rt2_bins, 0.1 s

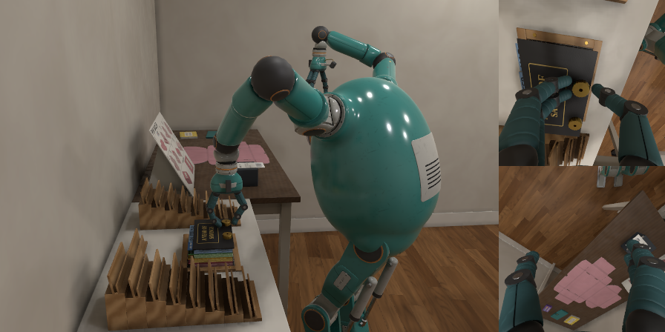R 386 -343 368, 1 0 -100, 0 100 0, 126, tips 0 -75 146, 12 74 147, -12 74 147. L 197 439 80, 1 0 -100, -63 -78 -1, 29, tips 0 23 145, 12 -23 146, -12 -23 146. Base. Camera -577 1273 576, 61 -74 -28, -77 -64 1

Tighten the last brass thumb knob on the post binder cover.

0 128 128 128 128 128 128 0 128 128 128 128 128 128 128 128 128 128 128 128 127 128 168 192 128 129 128 128 128 128 128 128 128 128 128 128
